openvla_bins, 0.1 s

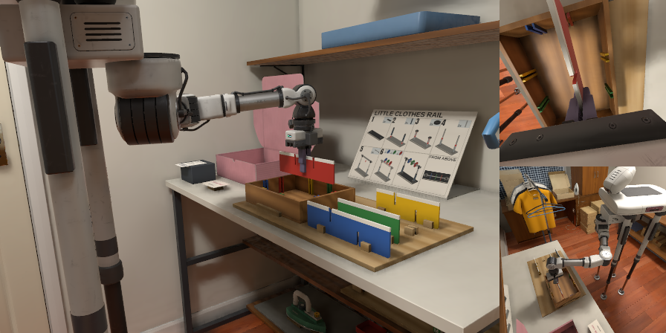R 172 5 1205, 5 98 20, 85 -14 51, 3. Base. Camera 374, -5 -98 -20

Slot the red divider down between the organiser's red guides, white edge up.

128 132 129 128 128 128 0 128 128 128
